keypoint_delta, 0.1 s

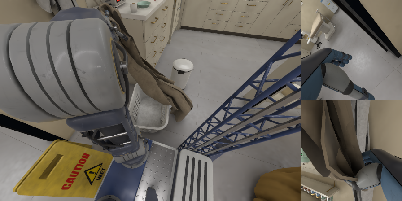R -209 145 609, 16 -38 91, -80 49 34, 18, tips 16 36 100, 17 66 105, 3 67 104, -10 65 102. L -637 285 -2, 0 100 0, 95 0 -32, 81, tips 13 10 103, 18 -89 104, 3 -89 105, -11 -90 102. Head -71 54. Camera 1115, 0 81 58, 100 0 0

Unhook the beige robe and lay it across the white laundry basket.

R470536502470513512494501499t495510496i499486497m501493498 L500500500 E501499
